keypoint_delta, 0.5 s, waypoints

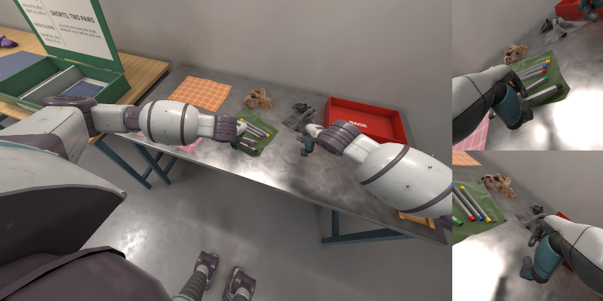R 346 602 405, 0 100 0, 29 0 96, 15, tips 24 33 134, 26 83 135, 9 54 93. L 55 627 442, 0 100 0, -37 0 -93, 0, tips 24 -46 133, 27 -76 135, 9 -56 79. Base. Head 24 57. Camera 671, 0 84 54, 100 0 0

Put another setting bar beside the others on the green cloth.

R500500500499500496501500504t500500500m500500500 L551500589498501500505501496t500495498i501504498m500500500 E500500
